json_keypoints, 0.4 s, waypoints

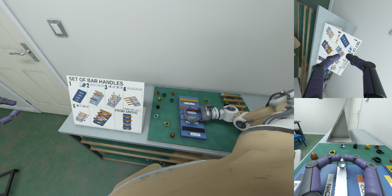R 305 -376 881, 55 81 -21, 83 -56 0, 4, tips 0 -12 131, 0 8 132. L 462 272 1130, 55 -51 -67, 77 0 64, 14, tips 0 16 146, 0 -15 147. Base. Head -26 49. Camera 87 -34 1414, 59 -29 -75, -44 -90 0
{"right": {"points": [239.5, -472.9, 905.8, 295.5, -369.1, 880.8, 315.0, -382.3, 880.8], "thumb": [0.0, -11.9, 131.0], "index": [0.0, 8.2, 131.7]}, "left": {"points": [396.3, 332.4, 1210.3, 475.1, 271.7, 1141.1, 449.0, 271.8, 1119.6], "thumb": [0.0, 15.6, 145.8], "index": [0.0, -14.8, 146.7]}, "base": [0.0, 0.0, 0.000], "head": [-0.452, 0.850]}

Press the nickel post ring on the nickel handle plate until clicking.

{"right": {"points": [237.3, -471.1, 899.8, 295.8, -368.9, 874.5, 312.2, -380.3, 874.4], "thumb": [0.0, 5.1, 117.5], "index": [0.0, -18.3, 109.9]}, "left": {"points": [396.6, 333.3, 1210.4, 475.2, 273.1, 1140.6, 449.2, 273.3, 1119.1], "thumb": [0.0, 15.7, 145.8], "index": [0.0, -14.6, 146.9]}, "base": [0.1, 0.1, 0.001]}
